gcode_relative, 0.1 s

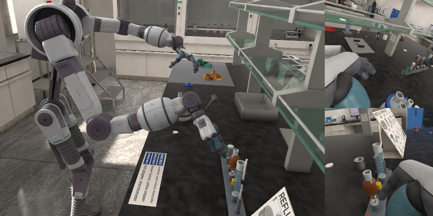R 750 -533 915, 60 -18 -78, -29 -96 0, 34, tips 21 21 153, 22 95 154, 8 54 93. L 700 209 1084, -40 -65 -65, -85 53 -1, 119, tips 22 27 144, 30 -143 146, 6 -143 147. Base. Camera 364 -1474 1512, 11 92 -39, 99 -11 3

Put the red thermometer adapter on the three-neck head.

T1 G91 G1 X1.6 Y-1.6 Z-3.9 A0.0 B0.0 C0.0 S30.9
T1 M100 (thumb) 0.0 2.8 0.0
T1 M100 (index) 0.1 -2.1 0.0
